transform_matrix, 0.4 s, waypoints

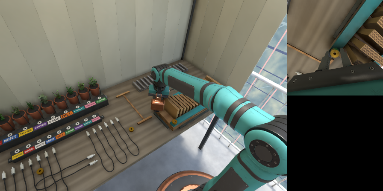R 576 57 68, 0 0 -100, -48 -88 -1, 31. Base. Camera -26 397 805, 66 -27 -70, -36 -93 3
matrix: 0.879 -0.476 0.004 0.576 -0.476 -0.879 0.004 0.057 0.002 -0.005 -1.000 0.068; gripper: 0.031
base: 0.000 0.000 0.000

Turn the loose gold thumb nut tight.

matrix: 0.903 -0.429 0.000 0.576 -0.429 -0.903 0.001 0.057 0.000 -0.001 -1.000 0.068
